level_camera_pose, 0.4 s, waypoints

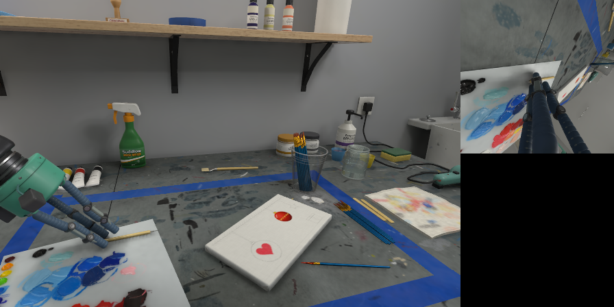R -251 355 455, 58 78 22, 5 -31 95, 22. Camera 379, 1 35 94, 100 -2 0
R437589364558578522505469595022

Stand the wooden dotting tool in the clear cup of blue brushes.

R437590364557579522506469595006
